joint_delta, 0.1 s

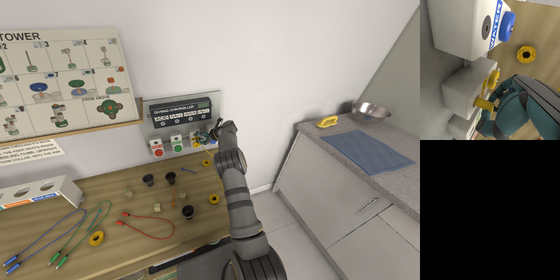R joints 5 61 -27 56 82 73 75, 688 -24 193, 57 82 0, 1 0 -100, 8, tips 14 24 90, 15 53 91, 5 37 53. Torso joints 582. Base. Head -20 40. Camera 20 129 744, 72 -26 -64, -34 -94 0

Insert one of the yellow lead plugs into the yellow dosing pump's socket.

R498474479558512517460510t500494501i499507501m500500505 B500500500
